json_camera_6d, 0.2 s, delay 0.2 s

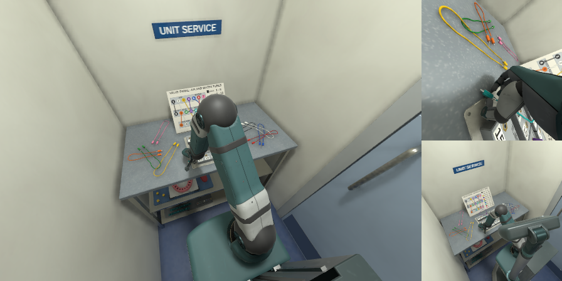R -126 122 889, 15 56 82, -71 -51 48, 12, tips 17 28 106, 18 66 107, 6 44 74. Base. Head -19 47. Camera 740, 0 -68 -73
{"arm": {"position": [-0.126, 0.122, 0.889], "rotation": [-0.685, 0.653, -0.323, -0.714, -0.513, 0.477], "gripper": 0.012, "thumb": [0.017, 0.028, 0.106], "index": [0.018, 0.066, 0.107], "middle": [0.006, 0.044, 0.074]}, "base": [0.000, 0.000, 0.000], "head": [-0.327, 0.820]}

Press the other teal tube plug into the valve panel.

{"arm": {"position": [-0.125, 0.125, 0.891], "rotation": [-0.685, 0.653, -0.324, -0.714, -0.512, 0.478], "gripper": 0.005, "thumb": [0.017, 0.033, 0.106], "index": [0.018, 0.061, 0.107], "middle": [0.006, 0.044, 0.074]}, "base": [0.000, 0.000, 0.000], "head": [-0.327, 0.820]}
